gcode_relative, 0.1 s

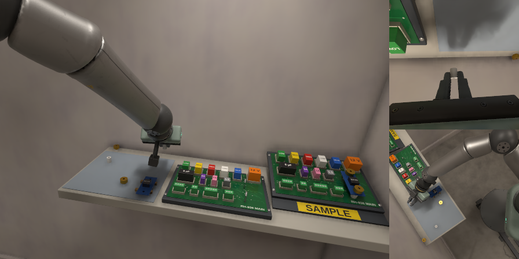R 688 84 77, 48 59 -65, -77 64 1, 12. Base. Camera 323 -486 401, 61 70 -37, 77 -63 6

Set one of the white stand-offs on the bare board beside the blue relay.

G91 G1 X8.8 Y-22.3 Z0.2 A0.0 B0.0 C-1.1 S0.0
